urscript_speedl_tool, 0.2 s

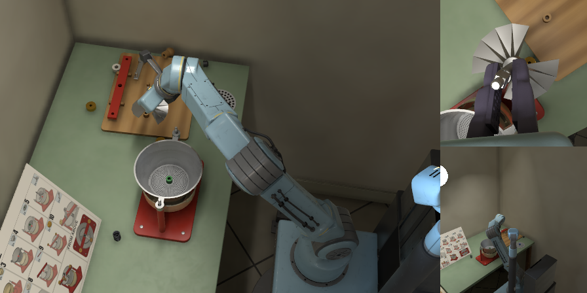R -131 1231 968, -48 82 31, 54 0 84, 11. Base. Camera 1473, 4 84 55, 100 -4 0

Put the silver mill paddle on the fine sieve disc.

speedl(in_tool([-0.002, -0.109, -0.202, 0.49, 0.00, -0.74]), a=5)
rq_move(255)
set_base([0.000, 0.000, 0.00])
